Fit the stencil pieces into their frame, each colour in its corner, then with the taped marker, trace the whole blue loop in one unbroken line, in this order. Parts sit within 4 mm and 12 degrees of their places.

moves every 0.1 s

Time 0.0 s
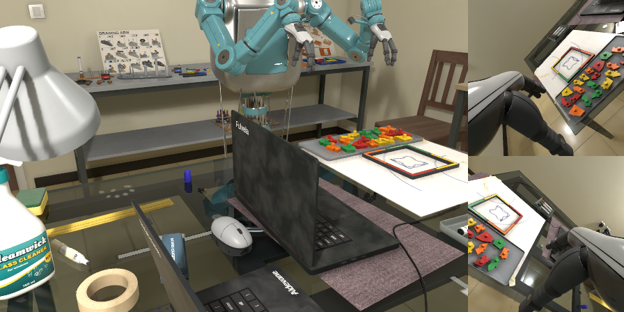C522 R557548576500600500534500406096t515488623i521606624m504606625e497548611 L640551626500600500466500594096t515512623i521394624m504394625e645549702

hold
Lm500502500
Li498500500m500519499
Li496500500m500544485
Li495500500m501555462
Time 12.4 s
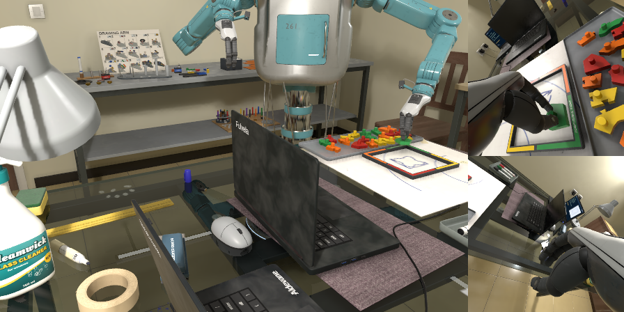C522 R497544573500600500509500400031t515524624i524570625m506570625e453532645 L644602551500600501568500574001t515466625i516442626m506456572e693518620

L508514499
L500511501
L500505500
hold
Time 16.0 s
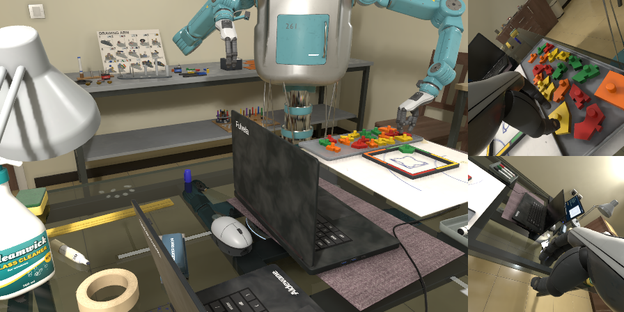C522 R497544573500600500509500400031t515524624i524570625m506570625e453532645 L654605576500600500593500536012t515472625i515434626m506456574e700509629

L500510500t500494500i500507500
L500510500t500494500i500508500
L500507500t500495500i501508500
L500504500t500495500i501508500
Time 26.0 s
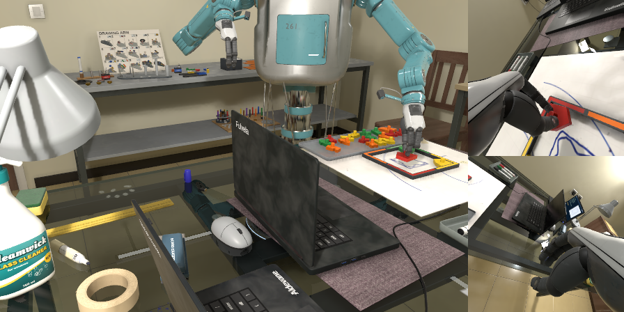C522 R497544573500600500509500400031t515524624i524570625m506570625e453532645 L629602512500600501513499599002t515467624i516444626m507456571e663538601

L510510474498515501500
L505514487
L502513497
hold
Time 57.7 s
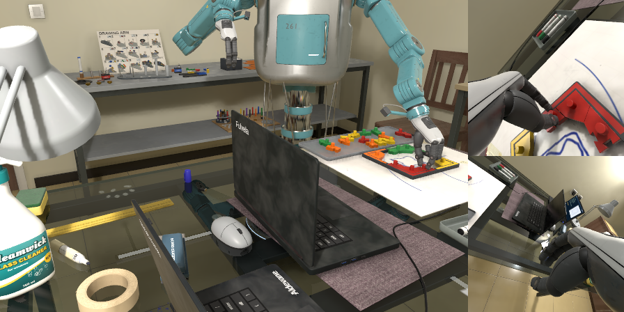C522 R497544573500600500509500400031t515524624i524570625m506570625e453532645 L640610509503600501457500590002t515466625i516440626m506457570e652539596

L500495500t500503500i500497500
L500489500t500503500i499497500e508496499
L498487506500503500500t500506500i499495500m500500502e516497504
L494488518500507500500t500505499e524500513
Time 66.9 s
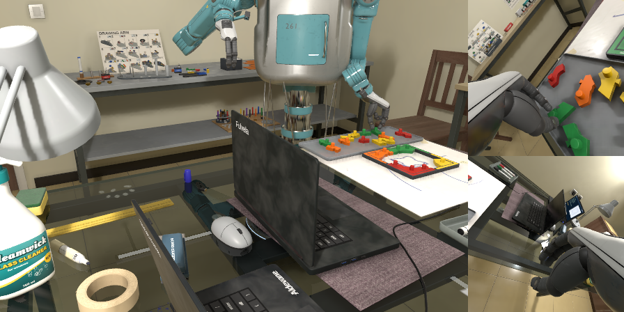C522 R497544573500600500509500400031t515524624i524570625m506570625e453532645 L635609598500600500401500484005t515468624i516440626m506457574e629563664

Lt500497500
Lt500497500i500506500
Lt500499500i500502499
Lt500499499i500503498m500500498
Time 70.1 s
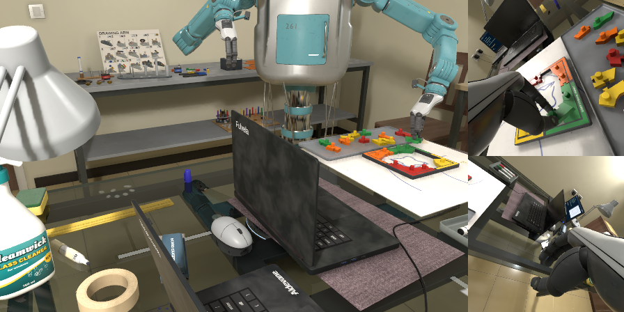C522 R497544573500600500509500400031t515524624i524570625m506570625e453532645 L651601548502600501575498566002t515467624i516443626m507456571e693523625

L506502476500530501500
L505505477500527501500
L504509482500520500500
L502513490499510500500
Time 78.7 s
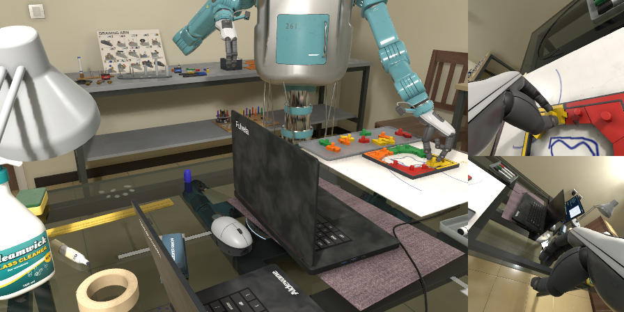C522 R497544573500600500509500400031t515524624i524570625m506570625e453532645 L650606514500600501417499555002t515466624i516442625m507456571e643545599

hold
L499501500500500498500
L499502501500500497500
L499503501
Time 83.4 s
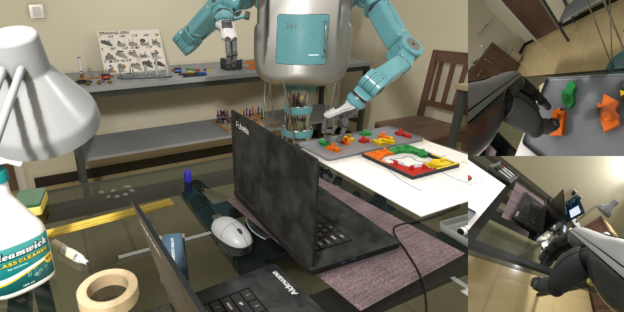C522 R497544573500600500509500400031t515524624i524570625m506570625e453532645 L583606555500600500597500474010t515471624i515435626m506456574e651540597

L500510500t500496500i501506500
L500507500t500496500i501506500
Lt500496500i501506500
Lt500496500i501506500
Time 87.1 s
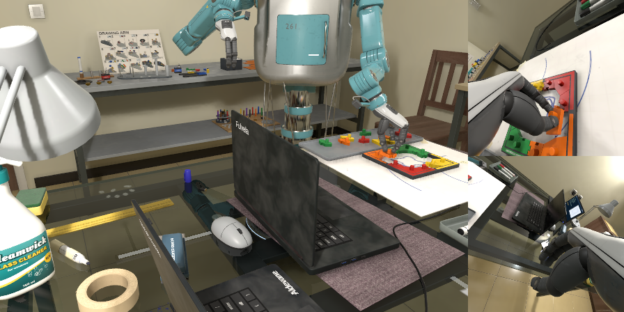C522 R497544573500600500509500400031t515524624i524570625m506570625e453532645 L620604524500600500410500544002t515467624i516443625m507456571e628550602

L500509500
L500503500
hold
hold
L500501500501500501500
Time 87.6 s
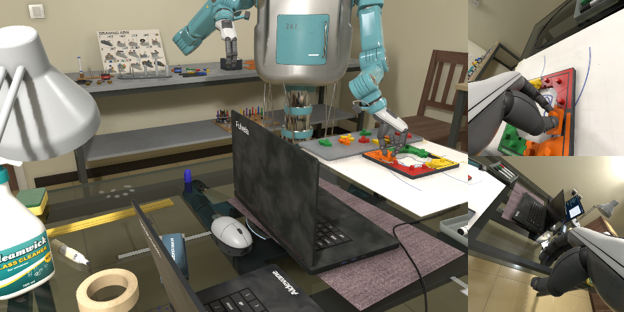C522 R497544573500600500509500400031t515524624i524570625m506570625e453532645 L620607524500600501410500544002t515467624i516443625m507456571e627549602

L500502500502500502500
L500503500501500502500
L501504500
L501505500500498500500
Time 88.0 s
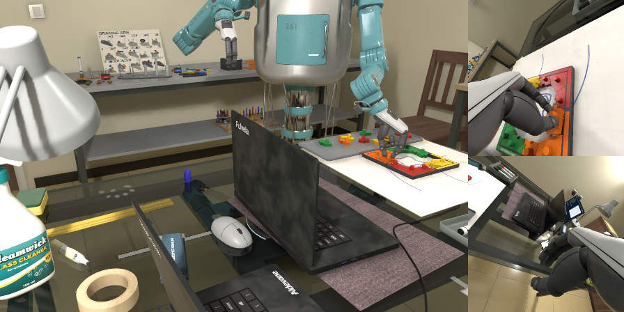C522 R497544573500600500509500400031t515524624i524570625m506570625e453532645 L620608524498600502410497544002t515467624i516443625m507456571e627549602

L500505500500497500500
L498505499500495500500
L499505500500495500500
L499502500500497500500
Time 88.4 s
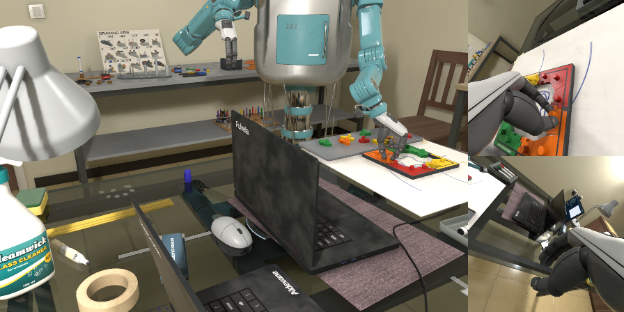C522 R497544573500600500509500400031t515524624i524570625m506570625e453532645 L620610524498600502408497538002t515467624i516443625m507456571e625548600

hold
L500500500
hold
hold
Lt500499500i500501500
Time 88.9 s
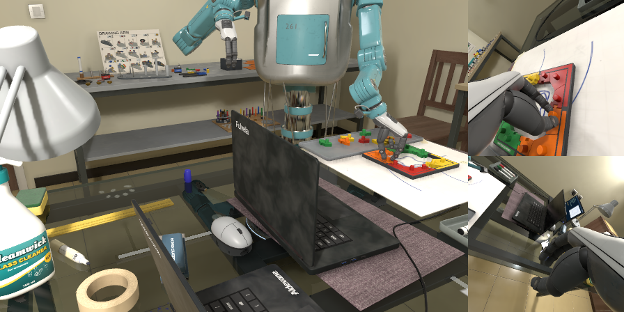C522 R497544573500600500509500400031t515524624i524570625m506570625e453532645 L620610524498600502407497538002t515467624i516443625m507456571e624547600

L500499500t500501500i500501500
L500499500500499500500i500499500
L500498500t500502500i500498500
L500492500t500502500i500497500
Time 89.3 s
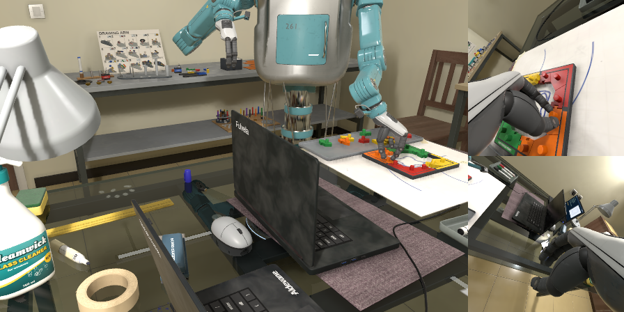C522 R497544573500600500509500400031t515524624i524570625m506570625e453532645 L620609524498600502407497537005t515469624i516442626m507456571e624547600

L502487499500501501500t500503500i499497500
L510487497500505502500t500504500i499493500m500500502
L519490494498511503500t500502500
L530494492496520505500
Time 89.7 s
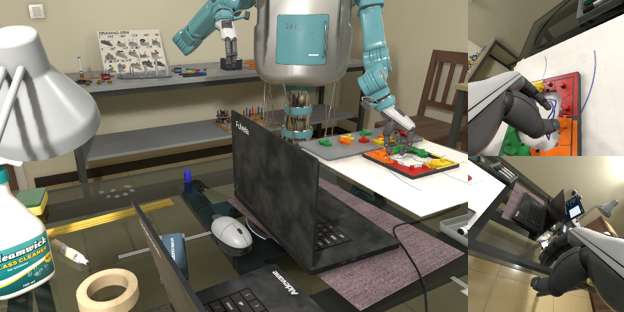C522 R497544573500600500509500400031t515524624i524570625m506570625e453532645 L625604522495600500412495547011t515472624i515435626m507456572e630549602

L538498490494528507500m499500502
L542500489492533508500
L541500489490534508500
L538499490490531507500
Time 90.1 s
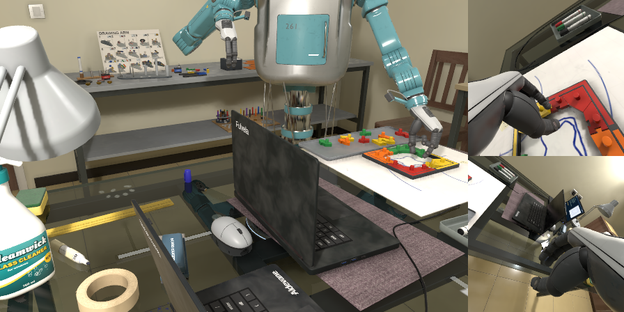C522 R497544573500600500509500400031t515524624i524570625m506570625e453532645 L642604518483598494443495582012t515472624i515434626m506456574e652551611

L534500491491526506500
L527501493493518504500
L518502495495510503500
L509502497
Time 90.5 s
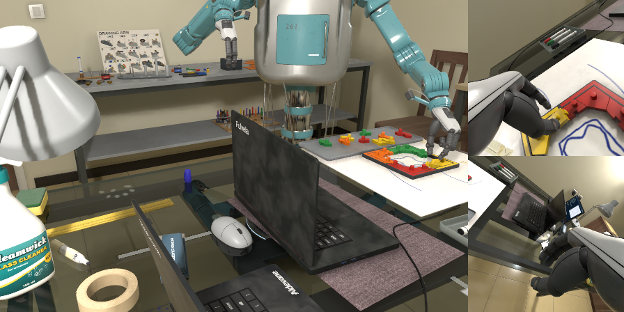C522 R497544573500600500509500400031t515524624i524570625m506570625e453532645 L651604515476597491464500593012t515472624i515434626m506456574e664547614

L503501499
L501500500500500500500
L500500500
hold
L499503500t500495500i500506500
L498508499
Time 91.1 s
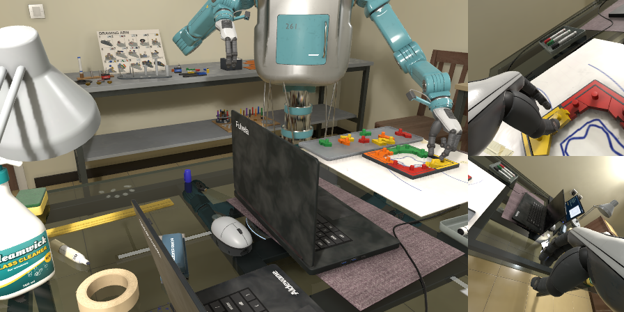C522 R497544573500600500509500400031t515524624i524570625m506570625e453532645 L651605515476597491464500593010t515471624i515435626m506456574e664547614

L498510499t500495500i500506500
L498508499t500496500i501506500
Lt500496500i501506500
L499502500t500501500i501507500
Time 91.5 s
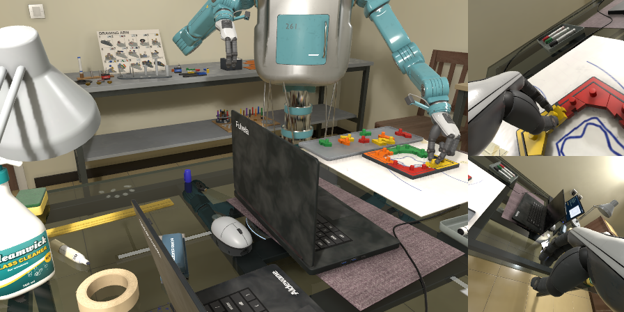C522 R497544573500600500509500400031t515524624i524570625m506570625e453532645 L651608514476597491464500593002t515467625i516442626m506456574e662548613

Lt500498499i500504498m500500499
Lm500500498
Lm500500497
Lt501497499i500502499
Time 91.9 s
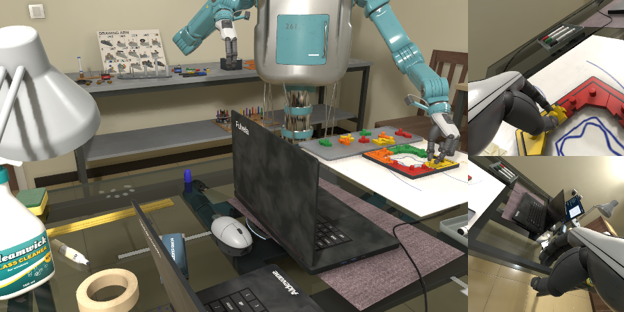C522 R497544573500600500509500400031t515524624i524570625m506570625e453532645 L650608514476597491464500593002t515467624i516444625m506456572e662548613

hold
hold
L501500500500499500500
L502500500500498500500
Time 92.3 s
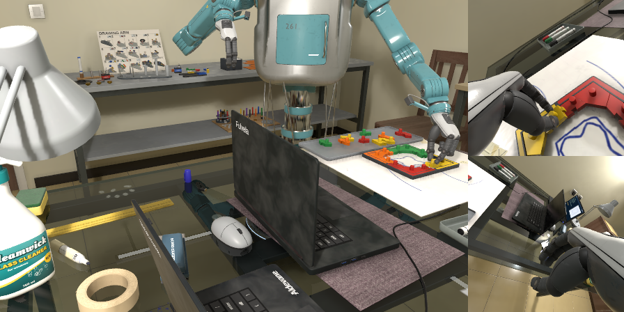C522 R497544573500600500509500400031t515524624i524570625m506570625e453532645 L651608514476597491464500593002t515467624i516443625m506456571e662548613

L502500500500498500500
L502499499500498500500
L502499499500498500500
L501500499500498500500
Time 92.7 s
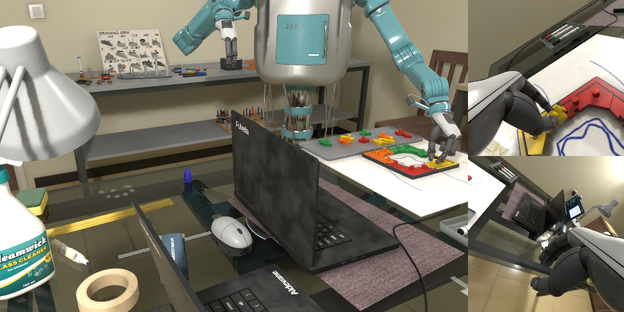C522 R497544573500600500509500400031t515524624i524570625m506570625e453532645 L651608514477597490461500592002t515467624i516443625m506456571e662548613

hold
L500500500
hold
hold
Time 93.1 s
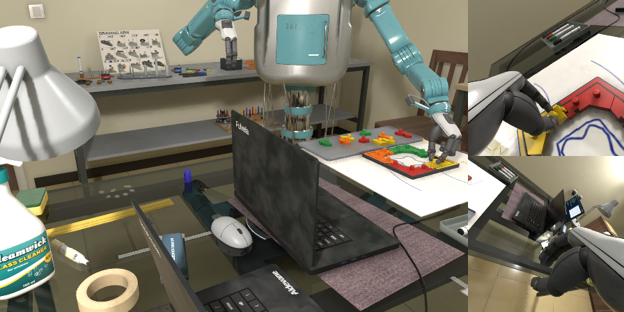C522 R497544573500600500509500400031t515524624i524570625m506570625e453532645 L651608514477597490460500592002t515467624i516443625m506456571e661548613

L500499500t500499500i500501500
Lt499500500i500501500e504498500
L500498500t500501500i500499500
L500497500t500502500i500498500
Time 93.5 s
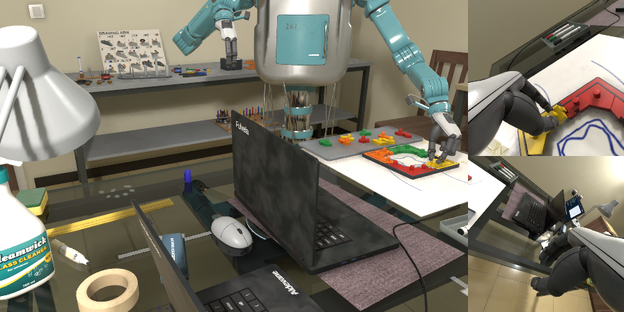C522 R497544573500600500509500400031t515524624i524570625m506570625e453532645 L652608514477597490460500591003t515468624i516443626m506456571e662548613

L499493502500501500500t501502500i500497500
L498490505499503500500t500503500i499497500
L495491513498512500500t500504500i499493500m500500501
L491494522498522501500t500502500m500500502
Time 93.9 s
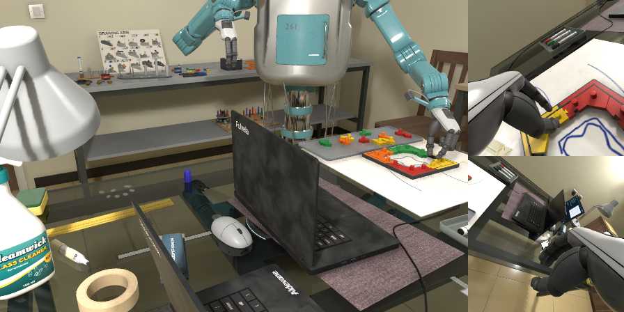C522 R497544573500600500509500400031t515524624i524570625m506570625e453532645 L651605516476597489463501593007t515471624i516440626m506456571e666547616

L488497527498531501500
L487499528497536501500m500500502
L488500527496539501500
L489500526495539501500i500499500
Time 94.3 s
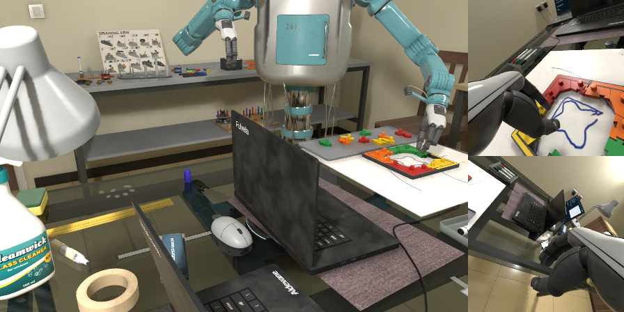C522 R497544573500600500509500400031t515524624i524570625m506570625e453532645 L645604529473596499515506599012t515472624i515435626m506456574e678540620

L490500524495538500500
L489500524495539499500
L488499523495539499500
L487499523495539499500
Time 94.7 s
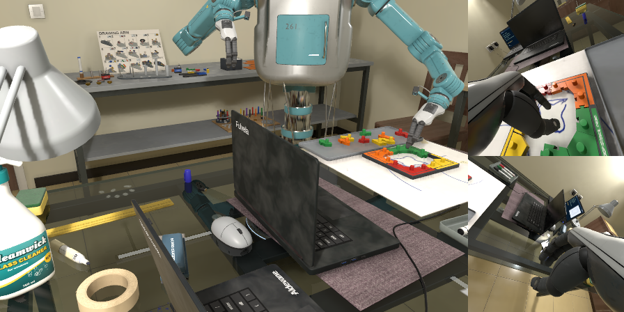C522 R497544573500600500509500400031t515524624i524570625m506570625e453532645 L641604539476597506565512575012t515472624i515435626m506456574e679538619

L488499523495539498500
L488500524494539497500
L487500524494539496500
L487500525494538496500
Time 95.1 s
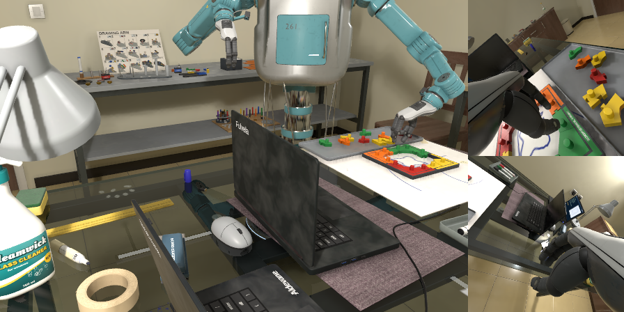C522 R497544573500600500509500400031t515524624i524570625m506570625e453532645 L636604548483598508593513535012t515472624i515435626m506456574e676538615

L487499527494538495500
L486500528493537495500
L486501528494534495500
L488501527495529495500
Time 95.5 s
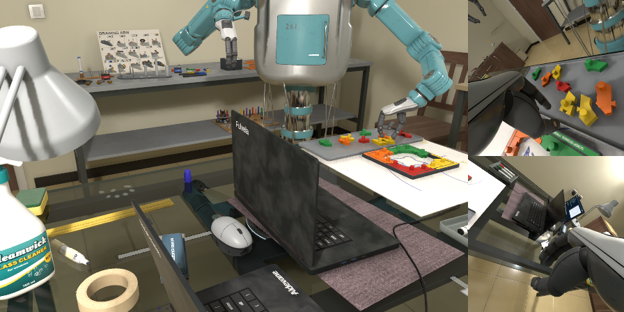C522 R497544573500600500509500400031t515524624i524570625m506570625e453532645 L630604560496600503597505475012t515472624i515435626m506456574e676538613

L491502520496521496500
L494504513498512498500
L497503506500506499500
hold
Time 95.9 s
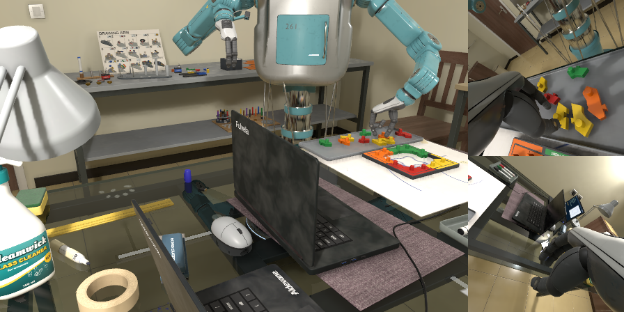C522 R497544573500600500509500400031t515524624i524570625m506570625e453532645 L628605566500600500589500455012t515472624i515435626m506456574e676538613

L500500499500500500500
hold
L500500500
L500503500t500495500i500505500
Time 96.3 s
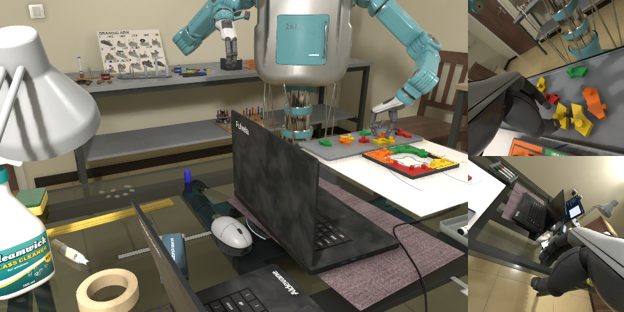C522 R497544573500600500509500400031t515524624i524570625m506570625e453532645 L628605566500600500589500454012t515472624i515435626m506456574e675538613

L500508500
L500510500i500506500
L500508500t500496500i501506500
L500505500t500496500i501506500
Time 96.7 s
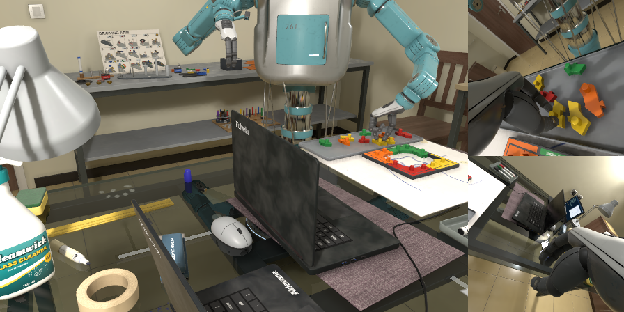C522 R497544573500600500509500400031t515524624i524570625m506570625e453532645 L628609566500600500589500455003t515467624i516442626m506456574e674539613

Lt500496500i501506500
Lt500498499i500504498m500501499
Li500503498m500501498
L500501500m500500497
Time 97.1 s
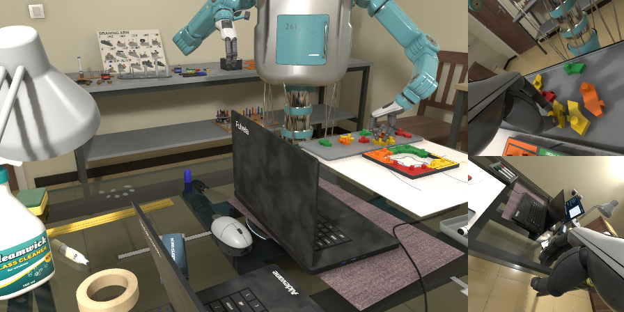C522 R497544573500600500509500400031t515524624i524570625m506570625e453532645 L628609566500600500589500455002t515467624i516443625m506457573e674540613

hold
hold
L500493500
L500486500
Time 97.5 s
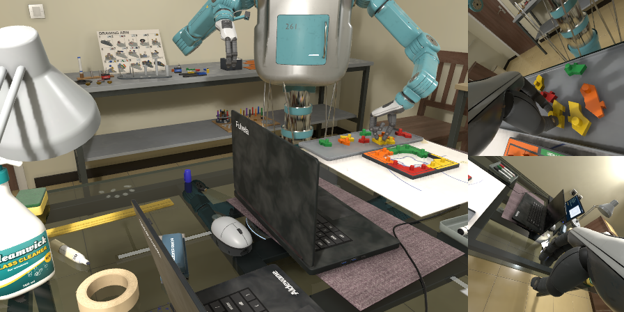C522 R497544573500600500509500400031t515524624i524570625m506570625e453532645 L628607566500600500589500454002t515467624i516443625m506456571e674539613

L501482498500498500500
L503482496500495500500
L507487492500485501500
L511494488500475501500
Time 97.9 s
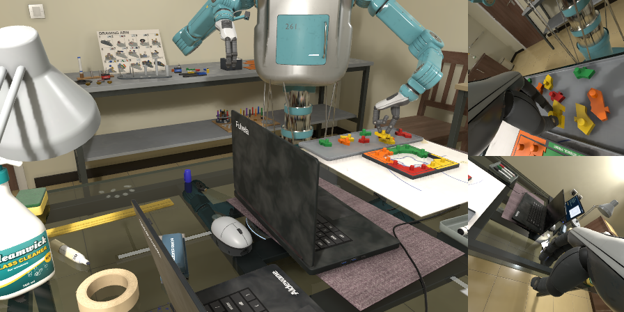C522 R497544573500600500509500400031t515524624i524570625m506570625e453532645 L630601564500600500595500469002t515467624i516443625m506456571e678537615

L514497486500467500500
L514498486500463500500
L512499486500461500500
L512500487500461500500
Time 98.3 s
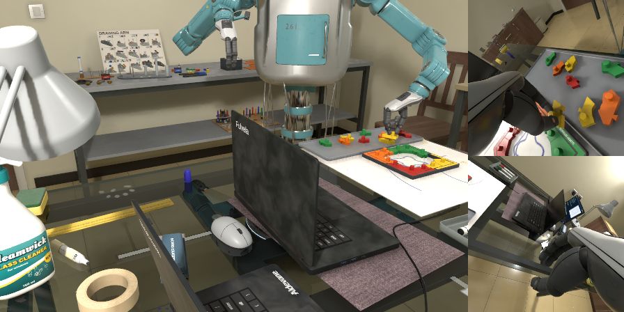C522 R497544573500600500509500400031t515524624i524570625m506570625e453532645 L635601558500600501598500522002t515467624i516443625m506456571e684535622

L511500488500461500500e513491517
L511500488500461500500e511492516
L511500488500461500500
L510500489500461501500
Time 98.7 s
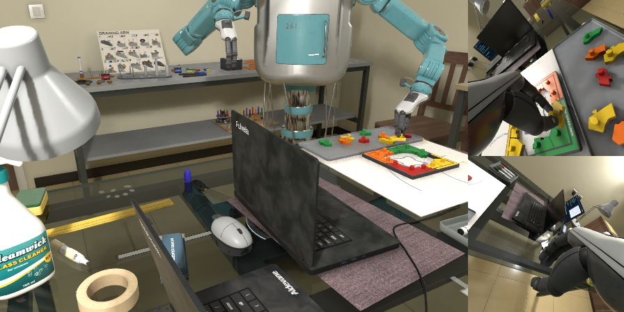C522 R497544573500600500509500400031t515524624i524570625m506570625e453532645 L640601554500600501575499566002t515467624i516443625m506456571e688532629

L509500489500461500500
L509500489500461500500e485525517
L510500489500461500500
L511500489500461499500
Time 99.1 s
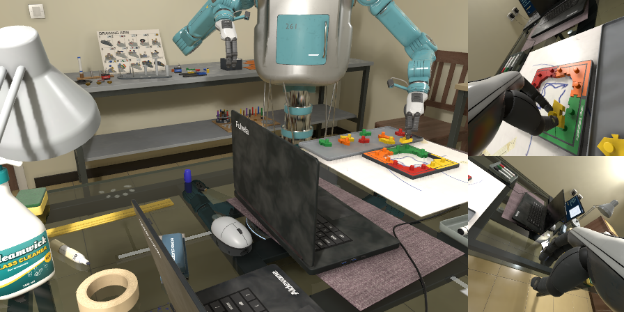C522 R497544573500600500509500400031t515524624i524570625m506570625e453532645 L644600549499600501529499596002t515467624i516443625m506456571e683541635

L511500489500461499500
L510501489501460499500
L510501489501460499500
L510501488501460499500
